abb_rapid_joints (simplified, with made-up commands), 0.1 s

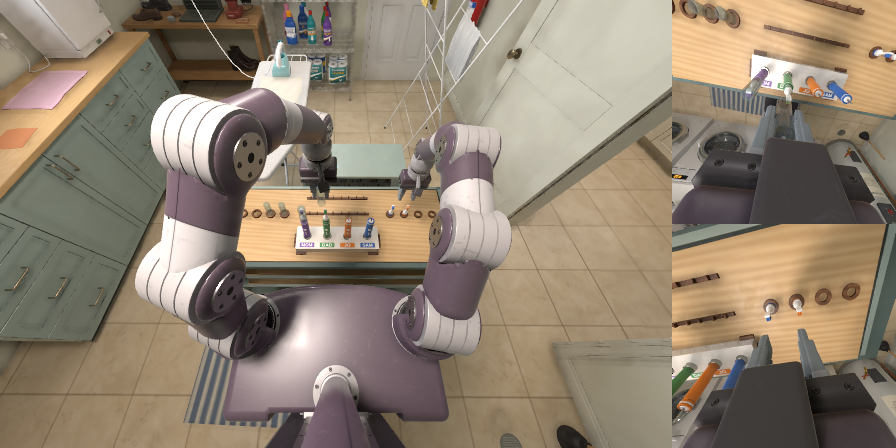R joints 10 43 24 71 1 43 -11, 528 -271 165, -1 1 -100, 0 -100 -1, 39. L joints -22 12 24 92 0 52 22, 422 45 323, 0 0 -100, 0 -100 0, 25. Torso joints 849. Base. Head 0 60. Camera 10 -1 858, 50 0 -87, 0 -100 0
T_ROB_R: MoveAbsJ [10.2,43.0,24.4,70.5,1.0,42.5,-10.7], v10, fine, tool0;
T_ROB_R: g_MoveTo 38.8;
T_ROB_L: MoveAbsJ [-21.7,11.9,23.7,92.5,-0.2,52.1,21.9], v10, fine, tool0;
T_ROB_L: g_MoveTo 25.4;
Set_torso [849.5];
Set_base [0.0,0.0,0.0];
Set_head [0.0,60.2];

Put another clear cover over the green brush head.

T_ROB_R: MoveAbsJ [13.0,49.9,23.6,65.1,0.4,41.4,-13.1], v300, fine, tool0;
T_ROB_L: MoveAbsJ [-23.3,12.7,24.6,92.8,0.4,50.0,23.1], v150, fine, tool0;
T_ROB_L: g_MoveTo 19.5;
Set_base [0.1,-0.1,0.0];
